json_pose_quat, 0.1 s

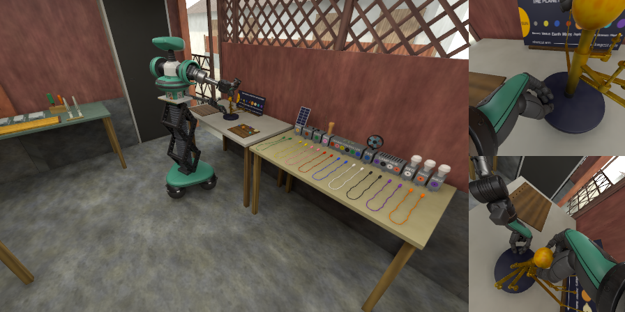R 481 -257 1011, 0 0 -100, 34 94 0, 30, tips 15 16 124, 15 78 125, 6 44 74, -9 40 65, -21 39 59. L 453 -198 841, 13 -52 -85, -97 -26 0, 6, tips 15 -36 124, 24 -57 125, 6 -57 125, -10 -41 66, -22 -39 60. Base. Camera -1255 -1616 1659, 68 51 -53, 60 -80 -1
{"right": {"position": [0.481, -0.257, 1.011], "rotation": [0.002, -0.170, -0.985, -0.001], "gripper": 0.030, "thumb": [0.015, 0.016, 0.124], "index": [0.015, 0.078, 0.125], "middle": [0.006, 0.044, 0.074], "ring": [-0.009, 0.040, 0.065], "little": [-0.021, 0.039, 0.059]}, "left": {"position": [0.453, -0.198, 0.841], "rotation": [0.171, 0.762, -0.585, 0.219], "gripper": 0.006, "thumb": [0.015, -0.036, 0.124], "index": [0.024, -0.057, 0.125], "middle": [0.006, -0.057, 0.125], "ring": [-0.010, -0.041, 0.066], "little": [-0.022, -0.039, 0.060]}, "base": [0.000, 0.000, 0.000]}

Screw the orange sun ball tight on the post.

{"right": {"position": [0.483, -0.258, 1.010], "rotation": [0.007, -0.110, -0.994, -0.001], "thumb": [0.015, 0.015, 0.124], "index": [0.015, 0.079, 0.125], "middle": [0.006, 0.044, 0.075], "ring": [-0.009, 0.040, 0.066], "little": [-0.021, 0.039, 0.060]}, "left": {"position": [0.453, -0.196, 0.828], "rotation": [0.172, 0.765, -0.583, 0.212], "gripper": 0.015, "thumb": [0.015, -0.036, 0.125], "index": [0.024, -0.057, 0.126], "middle": [0.007, -0.074, 0.132], "little": [-0.021, -0.039, 0.060]}}
